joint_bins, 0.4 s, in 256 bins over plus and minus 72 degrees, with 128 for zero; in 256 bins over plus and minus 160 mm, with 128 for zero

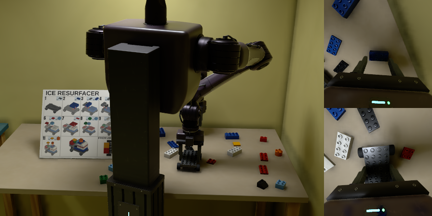R joints 81 14 -128 110 -54 -22 -11, 283 -53 30, 0 0 -100, 24 -97 0, 63. L joints 82 -6 -128 46 -56 18 45, 563 17 51, 0 0 -100, 97 -26 0, 62. Torso joints 812. Base. Camera -1173 -545 852, 86 36 -36, 39 -92 0

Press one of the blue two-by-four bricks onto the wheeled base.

128 128 128 128 128 128 128 116 120 124 130 115 127 127 122 143 128 128 128 128
